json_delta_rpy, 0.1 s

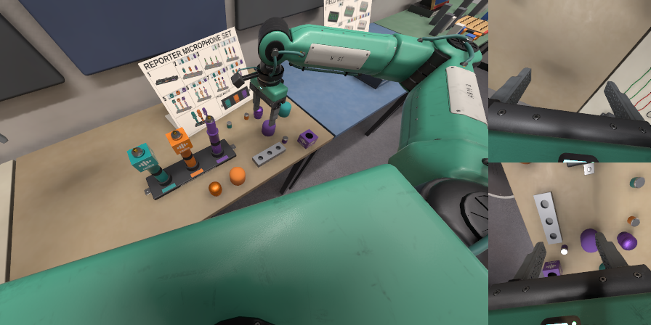R 489 -205 182, -1 0 -100, 96 28 -1, 74. L 448 460 297, -1 0 -100, -60 80 1, 110. Base. Camera 118 -19 567, 48 -15 -86, -30 -95 0

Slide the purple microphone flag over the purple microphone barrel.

{"right": {"position": {"x": -2.6, "y": -21.2, "z": -11.5}}}
